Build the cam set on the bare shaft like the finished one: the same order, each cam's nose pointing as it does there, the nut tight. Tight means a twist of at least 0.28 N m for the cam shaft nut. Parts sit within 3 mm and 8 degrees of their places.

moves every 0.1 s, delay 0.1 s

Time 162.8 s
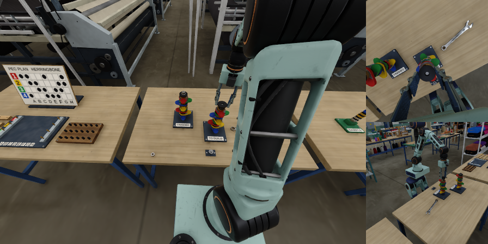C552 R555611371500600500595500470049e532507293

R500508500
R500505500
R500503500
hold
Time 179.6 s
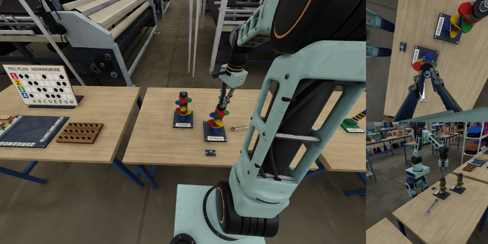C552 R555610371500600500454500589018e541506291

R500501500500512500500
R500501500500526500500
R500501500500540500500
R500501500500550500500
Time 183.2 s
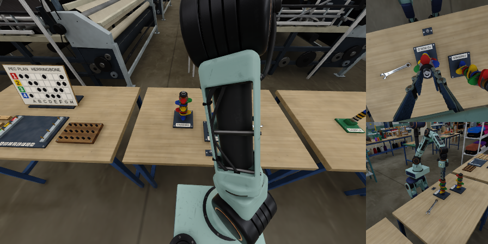C552 R555611371500600500400500491028e517512297

R500499501500442500500
R500499500500442501500
R500500500500442501500
R500500500501442500500
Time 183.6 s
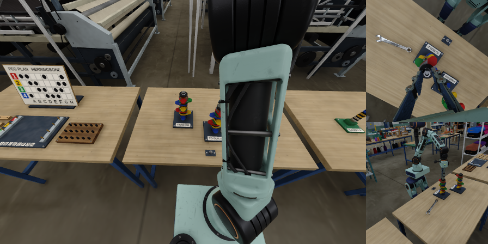C552 R555611371500600500440500420028e524509295

R500500500501441500500
R500500500500442501500
R500500500500442501500
R500500500500442500500
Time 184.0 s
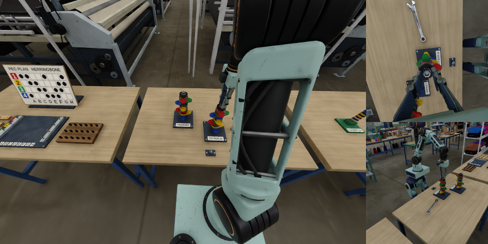C552 R555611371500600500533500406028e531507293

R500499500500441500500
R500499500500441500500
R500500500500441500500
R500500500500441500500e504500499
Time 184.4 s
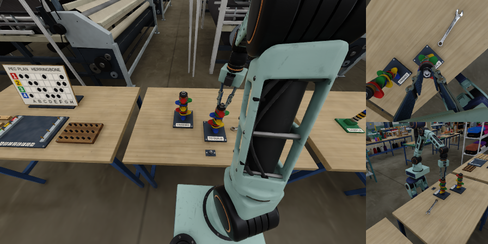C552 R555610371500600500590500455028e534507292

R500500500500442501500
R500500500500442501500
R501500500500441500500
R500500500500441500500
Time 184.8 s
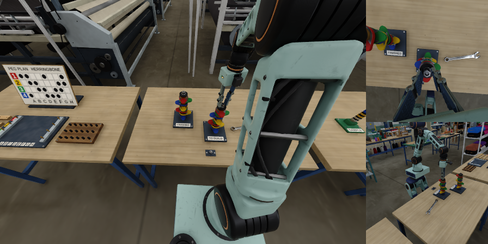C552 R555610371500600500586500551028e537506292

R500500500500441500500
R500500500500441500500
R500500500500441500500
R500500500500445501500
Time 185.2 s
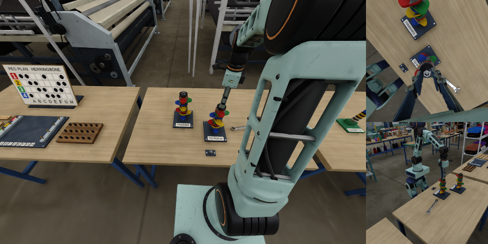C552 R555610371500600500515500599028e540506291

R500500500500458501500
R500500500500472500485
R500500500500487500500
R500500500500496500500
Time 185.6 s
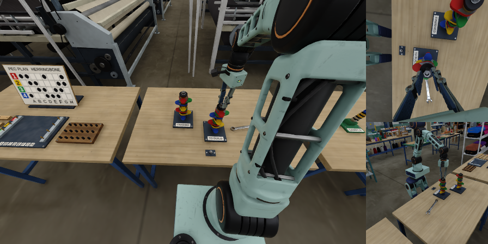C552 R555610371500600500461500592027e542506291

hold
hold
hold
hold
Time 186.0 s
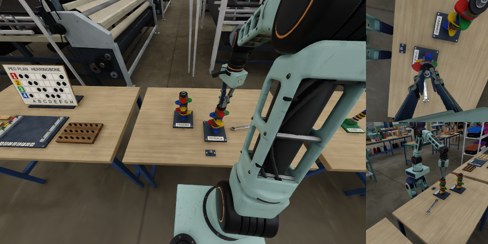C552 R555610371500600500460500591018e542506291

hold
R500500500500512500500
R500500500500527500500
R500500500500542500500
R500500500500552500500
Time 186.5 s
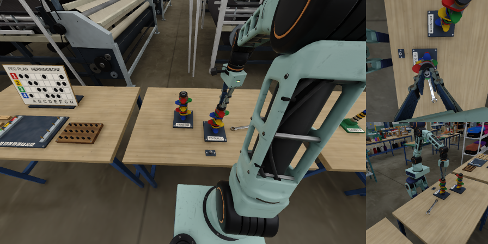C552 R555610371500600500486500599018e541506291

R500500500500558500500
R500500500500559499500e490500502
R500500500500558499500
R500500500500558500500
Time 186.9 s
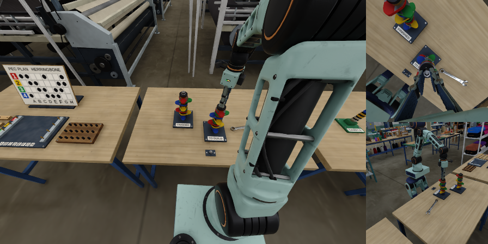C552 R555611371500600500573500568018e537506292

R500500501500559500500
R500500501500559500500
R500500501500558500500
R500500501500558500500
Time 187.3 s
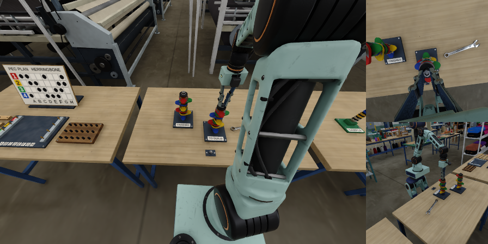C552 R555611371500600500599500486018e535506293

R500500501500558500500
R500500501500560500500e488503503
R500500501500559500500
R500500500499558499500
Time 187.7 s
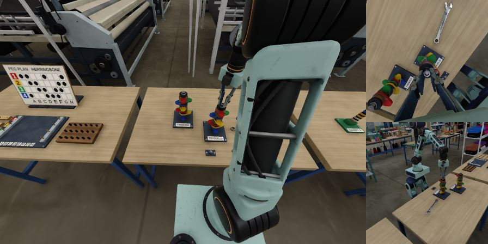C552 R555610371500600500561500421018e531507293

R501500500499558500500
R501500500500559500500
R501501500500559499500
R500501500499560499500
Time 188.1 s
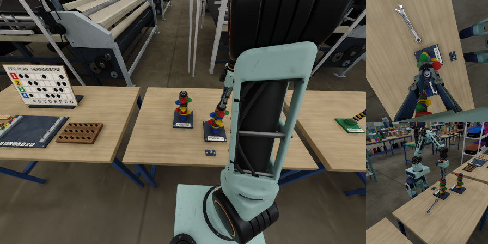C552 R555610371499600500478500402018e527508294

R500501500499558499500
R500501500500558499500e483505505
R501501500500558499500
R500501500499556499500
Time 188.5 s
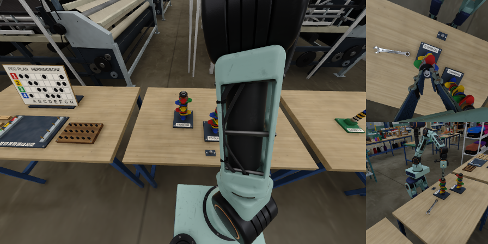C552 R555611371500600500411500455018e521510296

R500501500499543500500
R500501500500528500510
R500501500500513500500
hold
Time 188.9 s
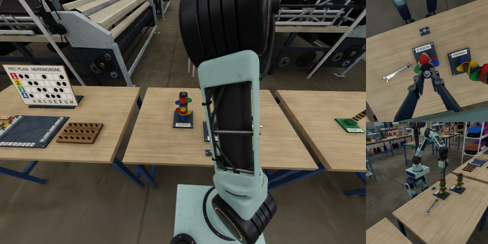C552 R555611371500600500400500509024e516512298

R500500500
R500500499500497500500
R500500500500487500500
R500500500500474500500
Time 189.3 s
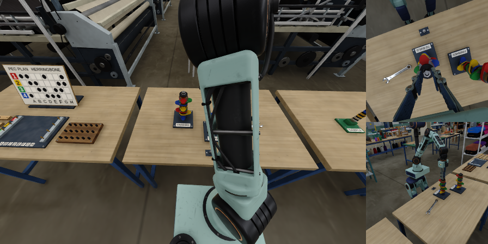C552 R555611371500600500400500506028e516512298

R501499500500459500500
R500499500500448500500
R500500500500442500500
R500500500500441500500
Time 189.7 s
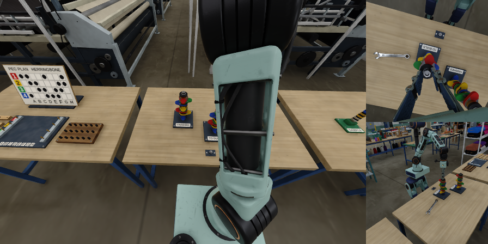C552 R555611371500600500424500435028e522509296

R500500500500442501500
R500500500501442501500
R500500500501441500500
R500499500500441500500
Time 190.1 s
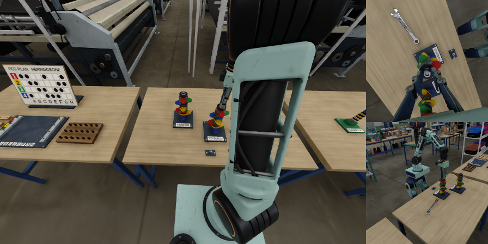C552 R555611371500600500502500400028e528508294

R500500500500442500500
R500500500500442501500e506499499
R500500500500442501500
R500500500500441500500
